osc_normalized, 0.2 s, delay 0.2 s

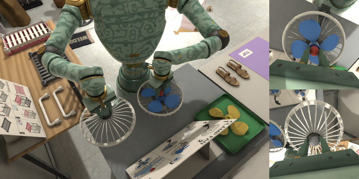R 562 -168 248, 0 0 -100, 50 -87 0, 36. L 439 90 162, -1 0 -100, -55 84 1, 28. Base. Camera 948 -55 875, -61 3 -79, 13 99 -7

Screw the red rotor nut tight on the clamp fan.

[0.000, 0.000, 0.000, 0.000, 0.000, 0.000, 0.52, -0.001, 0.002, -0.001, -0.001, 0.010, -0.632, 1.00, 0.000, 0.000, 0.000]
